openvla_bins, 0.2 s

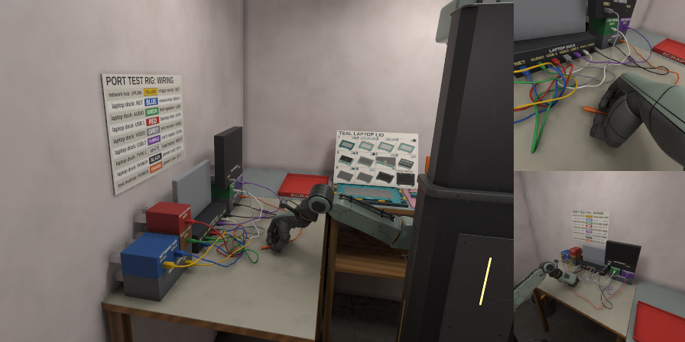R 47 257 1110, -41 91 9, -23 -20 95, 6, tips 22 38 128, 24 74 130, 8 52 90, -13 48 80. Base. Camera 545, 1 -96 -27

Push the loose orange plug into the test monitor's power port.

128 128 128 128 128 128 5 128 131 128 128 125 128 128 128 128 128 128 128 128 128 128
